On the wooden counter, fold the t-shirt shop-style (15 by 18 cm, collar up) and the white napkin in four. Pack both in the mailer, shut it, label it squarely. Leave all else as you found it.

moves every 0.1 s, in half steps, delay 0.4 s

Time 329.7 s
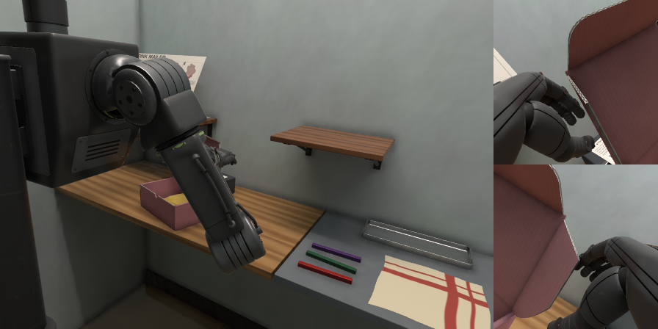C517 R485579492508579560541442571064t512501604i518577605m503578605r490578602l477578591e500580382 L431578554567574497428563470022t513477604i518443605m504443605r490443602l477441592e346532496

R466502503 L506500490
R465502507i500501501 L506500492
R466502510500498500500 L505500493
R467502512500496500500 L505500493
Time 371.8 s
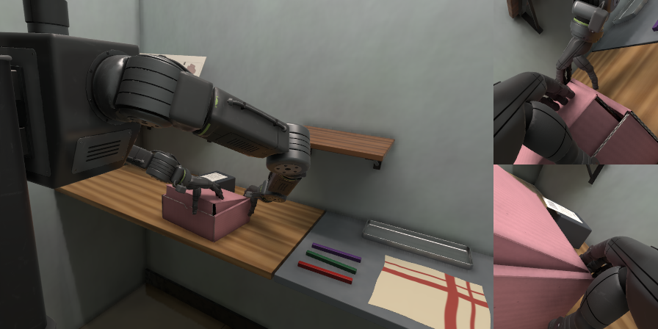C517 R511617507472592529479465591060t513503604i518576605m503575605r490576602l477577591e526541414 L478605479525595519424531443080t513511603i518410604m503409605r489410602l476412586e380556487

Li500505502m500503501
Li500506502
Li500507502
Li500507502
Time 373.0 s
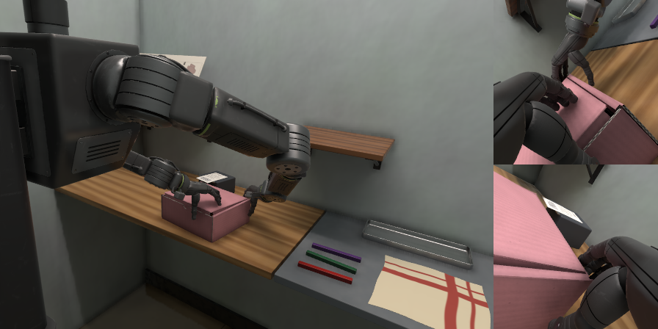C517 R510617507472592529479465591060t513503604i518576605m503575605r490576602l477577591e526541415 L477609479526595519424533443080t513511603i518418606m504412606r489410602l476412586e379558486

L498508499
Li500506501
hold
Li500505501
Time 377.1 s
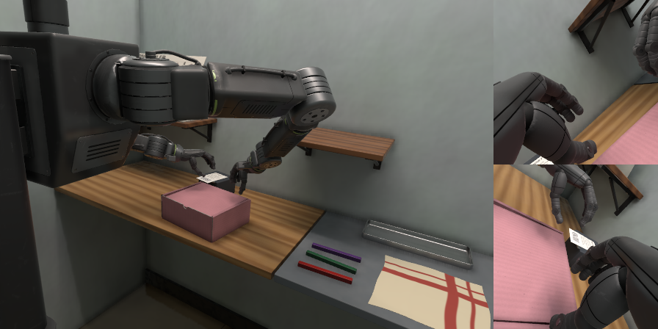C517 R500594497481597518457476587052t513507604i518572606m503572605r490572602l477574592e533512413 L472591527560579509432557454033t513483604i518438605m503438605r489437602l477435592e361551491

L438510561519484469500
L450508544516486476500
L462506530511488483500
L476504516
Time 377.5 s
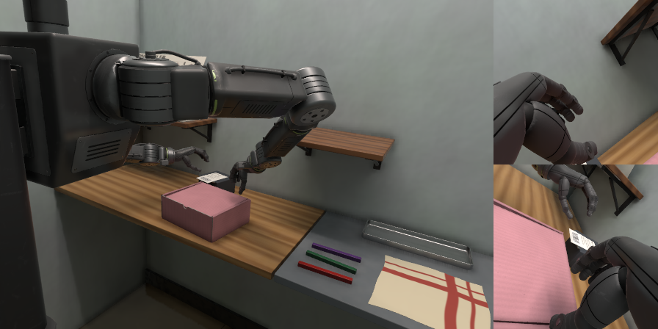C517 R500594497481597518457476587052t513507604i518572606m503572605r490572602l477574592e533512413 L464592543576563517448575458034t513484604i518438605m503437605r489437602l477435592e363565481

hold
hold
hold
hold
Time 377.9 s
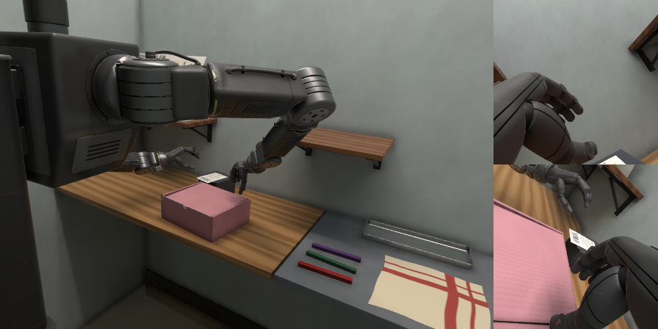C517 R500594497481597518457476587052t513507604i518572606m503572605r490572602l477574592e533512413 L456593551583549528463585462034t513484604i518438605m503437605r489437602l477435592e368569476

hold
L501500498
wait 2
R498500499 L501502498
Re499498502 L501506498e505510498
R498498499e500500500 L501516498e505518498
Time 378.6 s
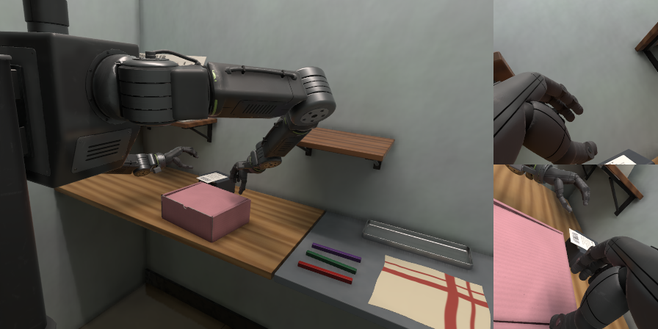C517 R500594497481597518457476587052t513507604i518572606m503572605r490572602l477574592e533512413 L455593553583547530465586462034t513484604i518438605m503437605r489437602l477435592e369570476

Re501502498 L498526499e503530499
Re499502497 L498536499e500538500
Re499504497 L498544499e500546500
Re497504497 L498550499e500550500
Re498506495 L498554499e500554500
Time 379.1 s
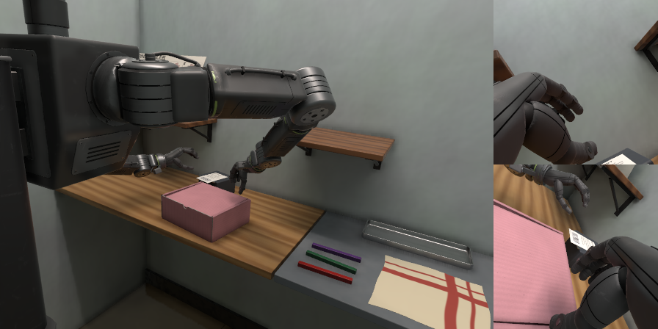C517 R499594497481597518457476587052t513507604i518572606m503572605r490572602l477574592e533512413 L455594553583547530465586462034t513484604i518438605m503437605r489437602l477435592e369571475

Re496506494 L499554497e500554500
Re495508496 L499554497e500552500
Re495506496 L499550497e500548500
R499502497e495508496 L498544499e500542500
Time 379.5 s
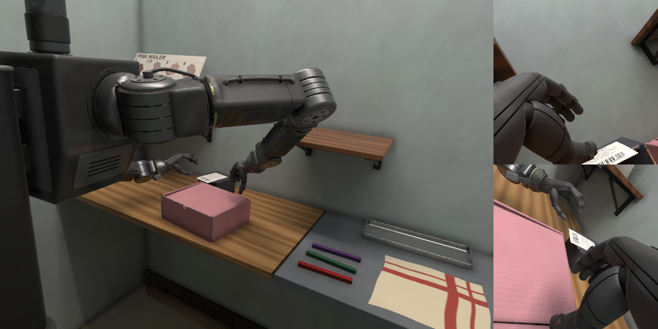C517 R500594497481597518457476587052t513507604i518572606m503572605r490572602l477574592e533513413 L455600553583547530465586462034t513484604i518438605m503437605r489437602l477435592e369577475

Re494506498 L498534499e500534500
L498524499e500524500
R498502499
hold
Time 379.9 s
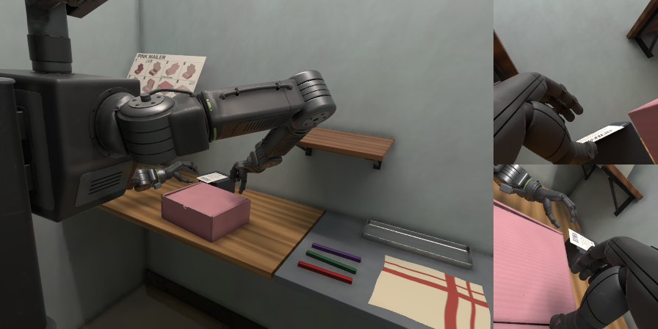C517 R499594497481597518457476587052t513507604i518572606m503572605r490572602l477574592e532514412 L455609553583547530465586462034t513484604i518438605m503437605r489437602l477435592e369585475

hold
hold
L507502503t500497500i500503500m500503500r500503500l500504500
L517502507t500496500i500505500m500505500r500505500l500505500
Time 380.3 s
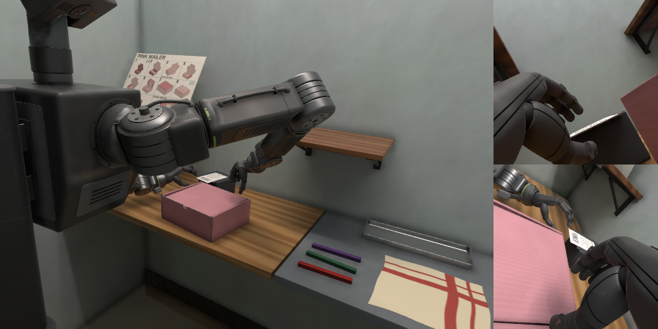C517 R500594497481597518457476587052t513507604i518572606m503572605r490572602l477574592e532514411 L455612553583547530465586462034t513484604i518438605m503437605r489437602l477435592e369590475

L527502513t500496500
L536502519t500495500m500501500
L538504522t500500501m500501500r500501500
L538504522t500496500i500503500m500502500
L534502518t500501500i500500501m500501500
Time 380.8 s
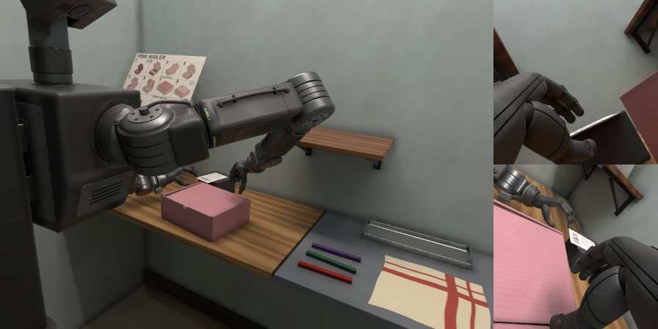C517 R499594497481597518457476587052t513507604i518572606m503572605r490572602l477574592e531515411 L456612554583547530465586462027t513481604i518441605m503441605r489440602l477439592e370590476

L525502512i500499500
hold
L507500503
hold
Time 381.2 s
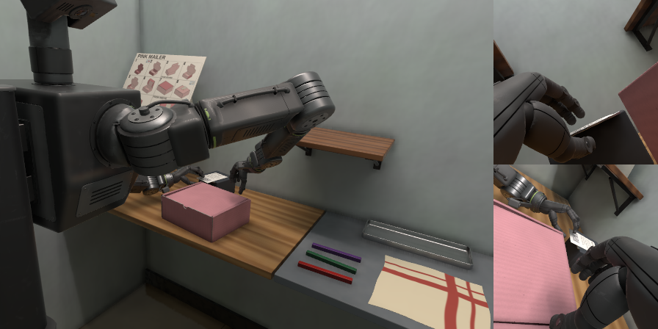C517 R499594497481597518457476587052t513507604i518572606m503572605r490572602l477574592e531515411 L462613557583547530465586462022t513478605i518444605m503443605r490442602l477440592e380586479

hold
hold
hold
hold
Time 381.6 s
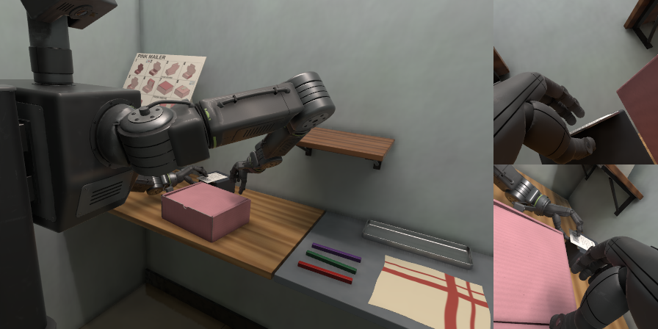C517 R499594497481597518457476587052t513507604i518572606m503572605r490572602l477574592e531515411 L465613558583547530465586462024t513479604i518442605m503443605r490442602l477440592e386582481

hold
L497502497
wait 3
L500500500t500497500i500502500m500503500r500503500l500503500
Lt500495500i500505500m500505500r500505500l500505500
L502500501m500505500r500505500l500505500
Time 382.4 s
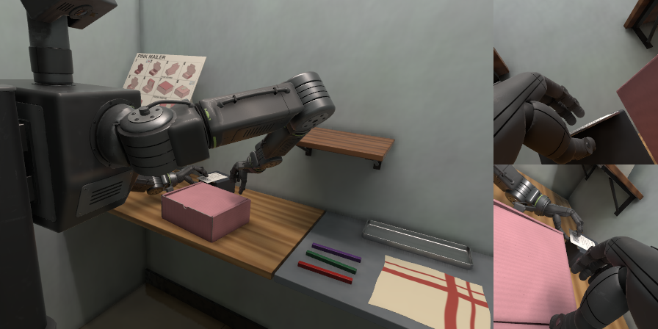C517 R499594497481597518457476587052t513507604i518572606m503572605r490572602l477574592e531515411 L465613558583547530465586462024t513479604i518442605m503443605r490442602l477440592e386582481

L502500501t500496500i500505500m500505500r500505500l500505500
Lt500496500i500505500m500505500r500505500l500505500
Lt500496500i500505500m500505500r500505500l500505500
L498498499t500496500i500505500m500505500r500505500l500505500
L498496499t500496500i500505500m500501500r500500499l500505500
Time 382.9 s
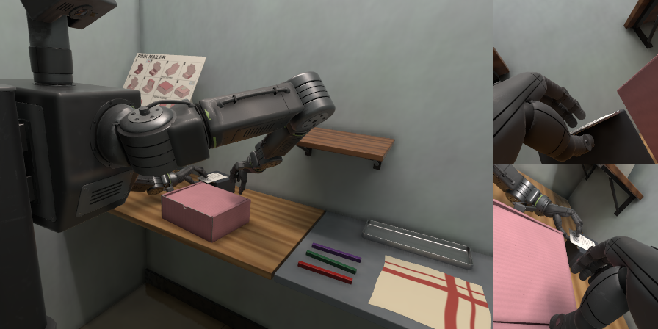C517 R500594497481597518457476587052t513507604i518572606m503572605r490572602l477574592e531515411 L465613559583547530465586462016t513476604i518446605m503447605r490446602l477445592e387581481

Lt500496500i500505500r500499499l500505500
Lt500495500i500505500m500499499
L499498497t500495500
L499498497t500496498i499503498m500502499l501501500
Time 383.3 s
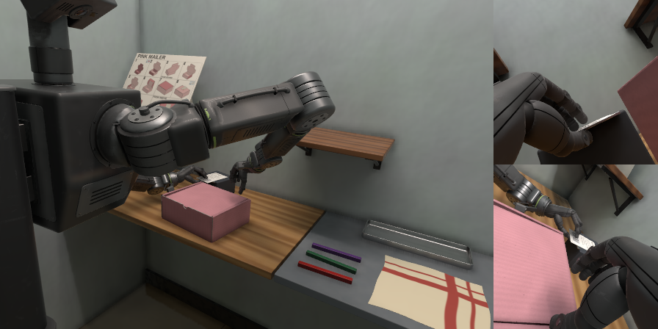C517 R499594497481597518457476587052t513507604i518572606m503572605r490572602l477574592e531515411 L465613559583547530465586462006t513471604i518452605m503452606r489451603l476451592e388581482

Lt501491496i499506497m500504499
Lt501487494i499508496m500505499r500501500l501502499
hold
Li499508497
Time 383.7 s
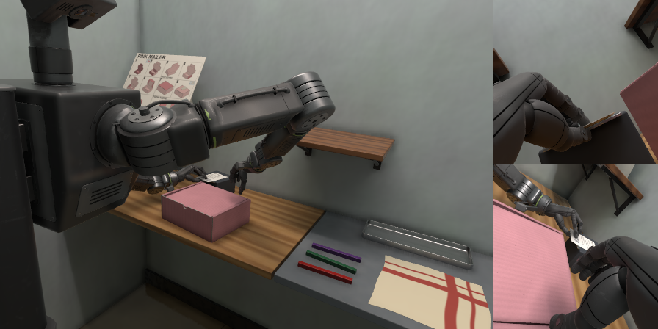C517 R499594497481597518457476587052t513507604i518572606m503572605r490572602l477574592e531515411 L465612559583547530465586462001t513468605i518456606m503452605r489450602l476455592e387581482

Lr500501500l500501500
Lm500504498
hold
L499498497
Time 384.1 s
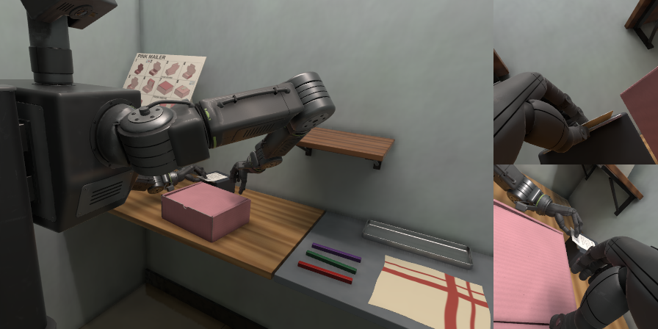C517 R500594497481597518457476587052t513507604i518572606m503572605r490572602l477574592e531515411 L465612559583547530465586462000t513466604i517456605m503454605r489451602l477455592e387581481

L498494499
L498488499
L498484499
L500480500
L501476503i500509496r500501500l501501500
L503476503
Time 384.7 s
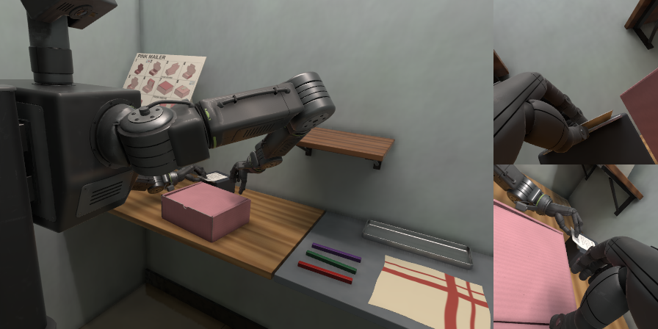C517 R500594497481597518457476587052t513507604i518572606m503572605r490572602l477574592e531515411 L465612559583547530465586462000t512465603i517456605m503454605r489452602l476455592e386581481

L504474506
L504472506
L506470507
L504470506
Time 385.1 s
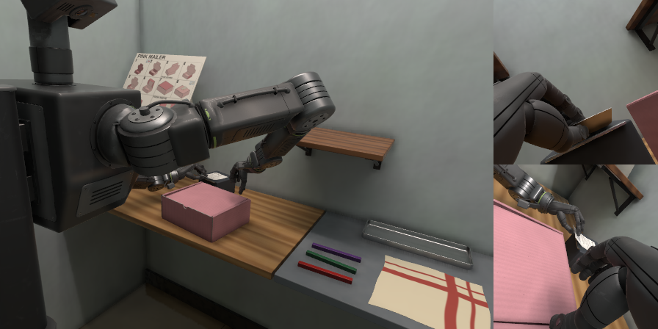C517 R500594497481597518457476587052t513507604i518572606m503572605r490572602l477574592e531515411 L466609559583547530465586462000t512465603i517456605m503455605r489452602l477456592e384582481

L505470504
L503470503
L504468502t501491497r500501500l500501500
L500468500
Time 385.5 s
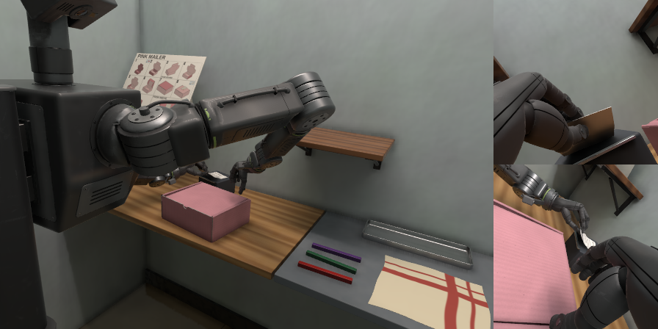C517 R500594497481597518457476587052t513507604i518572606m503572605r490572602l477574592e531515411 L466605560583547530465586462000t513464603i517456605m503455604r489453602l477457592e383581482

L499470497
L495474496
L496480494
L496488494
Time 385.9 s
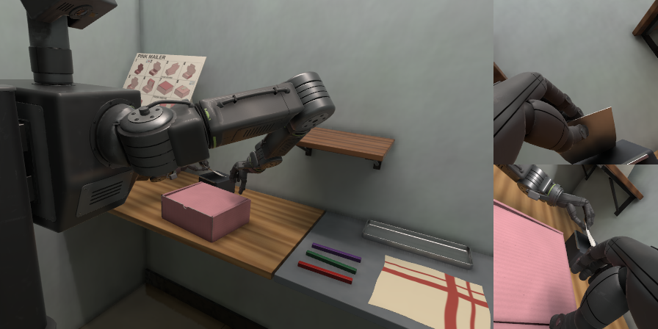C517 R499594497481597518457476587052t513507604i518572606m503572605r490572602l477574592e531515411 L467600561583547530465586462000t513464603i517456605m503455604r489453602l477457592e381581483

hold
hold
hold
hold
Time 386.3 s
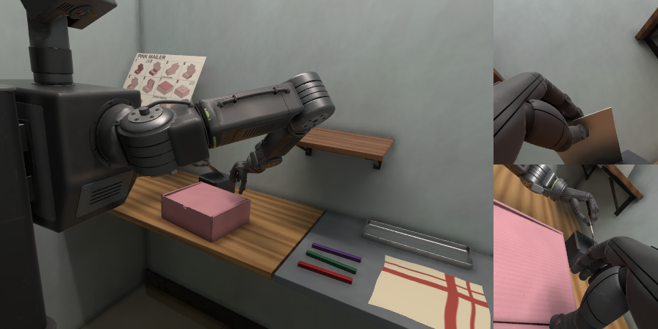C517 R499594497481597518457476587052t513507604i518572606m503572605r490572602l477574592e531515411 L467596561583547530465586462000t513465603i517457605m503455604r489453602l477457592e378581484

L498490495
L495480491501498498500
L493470484
L493466475501496498500
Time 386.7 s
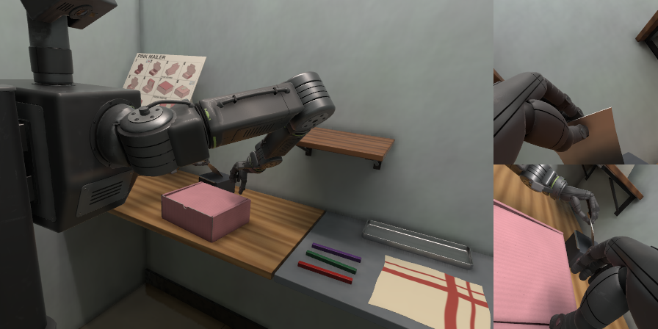C517 R500594497481597518457476587052t513507604i518572606m503572605r490572602l477574592e531515411 L467595561583547530465586462000t513465603i517457605m503455604r489453602l477457592e377581483

L494468463501496498500
L496472446502496496500m501504498r500501500l500501500
L497478428
L500482411500496496500
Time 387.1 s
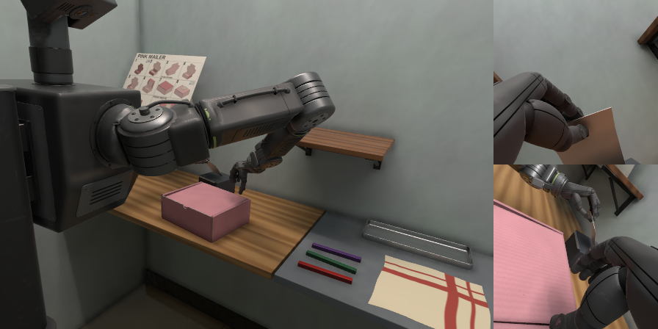C517 R500594497481597518457476587052t513507604i518572606m503572605r490572602l477574592e531515411 L466592560583547531466586462000t513465603i517457605m503455604r489453602l477457592e375582483

L501486401
L504490400500496496500
L506494401
L508500402502496496500
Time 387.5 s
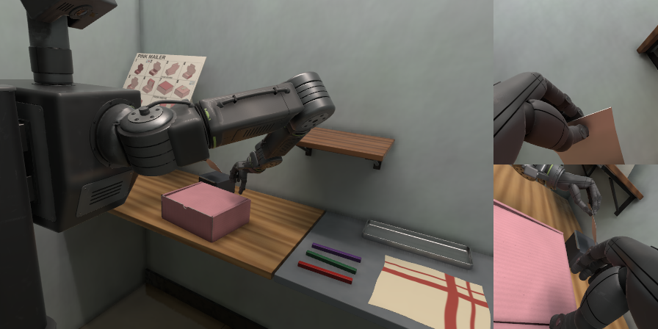C517 R500594497481597518457476587052t513507604i518572606m503572605r490572602l477574592e531515411 L466588552583545533468587462000t513465603i517457605m504455604r489454602l477458592e369586480

L508504402
L509508400500496496500
L511510399
L512512397500496496500
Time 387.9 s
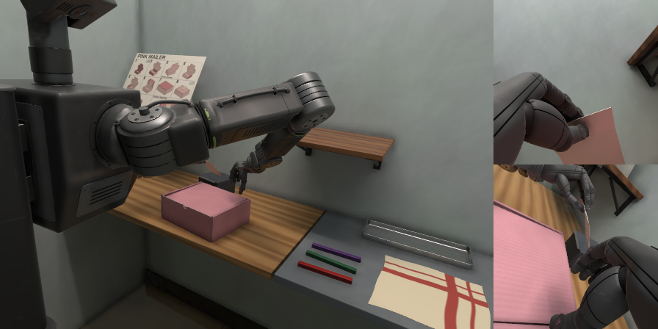C517 R499594497481597518457476587052t513507604i518572606m503572605r490572602l477574592e531515411 L467586537583544535470587460000t513465603i517457605m504455604r489454602l477458592e363593472

L512514401
L513514406502496496500
L510512418
L510512428502496496500
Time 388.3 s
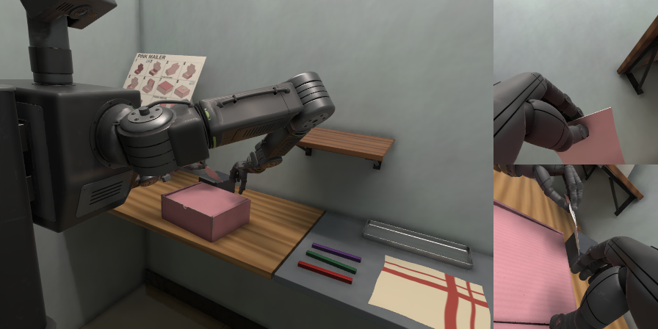C517 R499594497481597518457476587052t513507604i518572606m503572605r490572602l477574592e531515411 L468587522583543537472587460000t513465603i517457605m504455604r489454602l477458592e362600461

L507510445
L506508459499498497500
hold
hold
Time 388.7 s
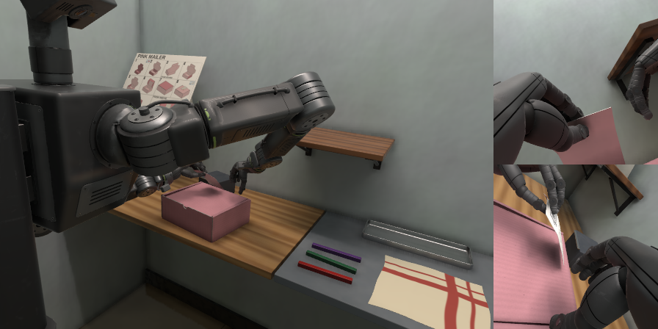C517 R500594497481597518457476587052t513507604i518572606m503572605r490572602l477574592e531515411 L470589507582542538474588460000t513465603i517457605m504455604r489454602l477458592e364606447

hold
L499502497
hold
hold
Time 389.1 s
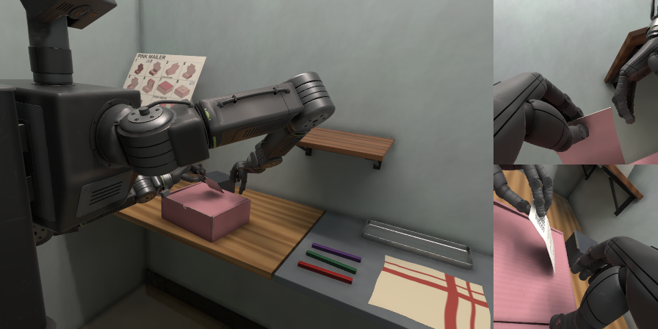C517 R500594497481597518457476587052t513507604i518572606m503572605r490572602l477574592e531515411 L471590502582541539476588459000t513465603i517457605m504455604r489454602l477458592e366608439

L499508497499498497500
L498514499498496495500
L498518499
L498518499
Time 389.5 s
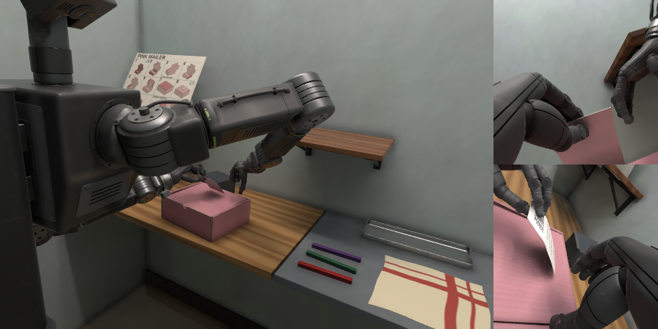C517 R500594497481597518457476587052t513507604i518572606m503572605r490572602l477574592e531515411 L471590501583541539476588459000t513465603i517457605m504455604r489454602l477458592e367608438

L495518496
L494518493
L491518490
L490518487t501492497m500505497r500501500l500501500
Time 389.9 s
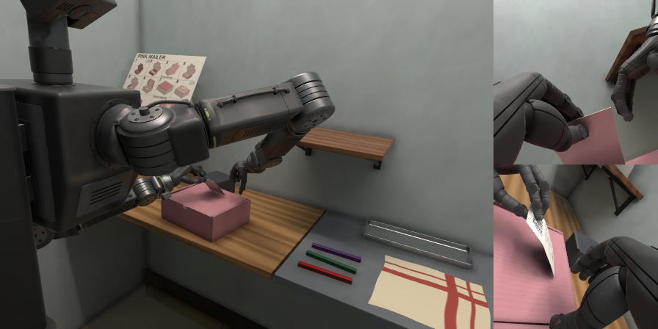C517 R500594497481597518457476587052t513507604i518572606m503572605r490572602l477574592e531515411 L471592501583539540478588458000t513465603i517457605m504455604r489454602l477458592e368608435

L489522485
L489522485497500501500
L489526485
L490526487497500503500
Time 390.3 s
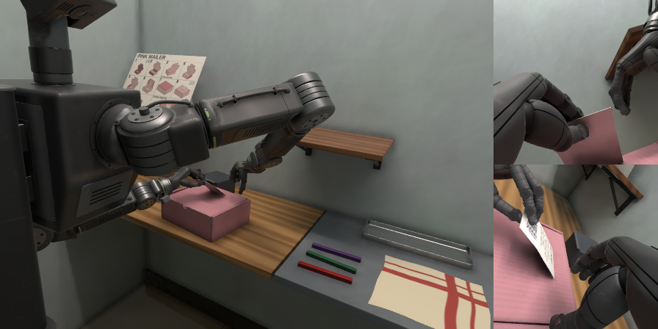C517 R500594497481597518457476587052t513507604i518572606m503572605r490572602l477574592e531515411 L471594501583539540479588458000t513465603i517457605m504455604r489454602l477458592e369609432

L491526490497500503500
L491526490497500503500
L492526493495500502500
L494526493494500504500
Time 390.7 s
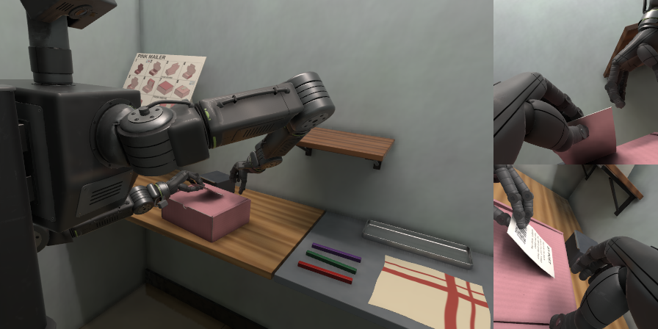C517 R500594497481597518457476587052t513507604i518572606m503572605r490572602l477574592e531515411 L469598498583540540478588457000t513465603i517457605m503456604r489455602l477459592e368609429

L495522496
L497520497
L497516497
hold
